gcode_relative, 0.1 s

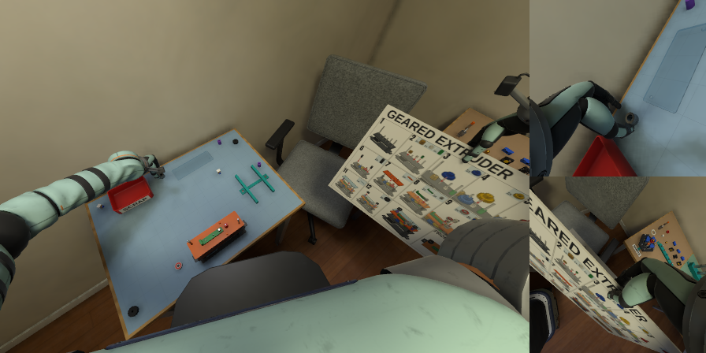R 253 -519 342, -29 41 -87, 50 -71 -50, 0, tips 13 33 103, 17 43 104, 3 43 104. L 593 293 37, 0 0 -100, -100 -8 0, 21, tips 13 -16 104, 13 -63 105, 5 -36 62. Base. Head -13 54. Camera 96 -17 680, 51 -13 -85, -22 -98 1

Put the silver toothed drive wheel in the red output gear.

T2 G91 G1 X0.0 Y0.1 Z-6.0 A0.0 B0.0 C0.0 S15.0
T2 M100 (thumb) 0.0 -2.0 0.0
T2 M100 (index) 0.0 2.0 0.0
